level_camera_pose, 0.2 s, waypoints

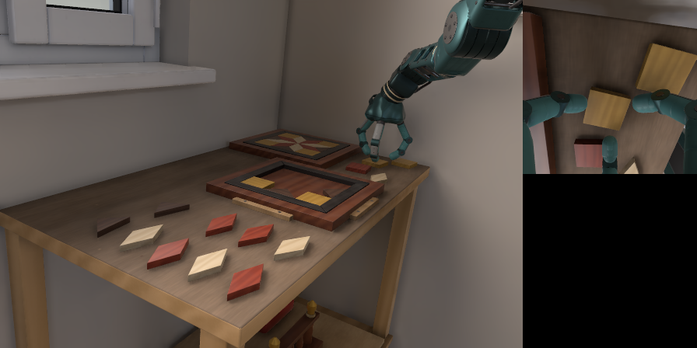R 320 286 1114, 0 100 0, 56 0 -83, 57, tips 0 -37 143, 32 18 142, -32 18 142. Base. Camera 308, 3 30 95, 100 -8 0
R580572529500600500556500417057t500500500i500500500m500500500 B500500500

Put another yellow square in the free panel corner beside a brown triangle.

R580574529500600500556500417057
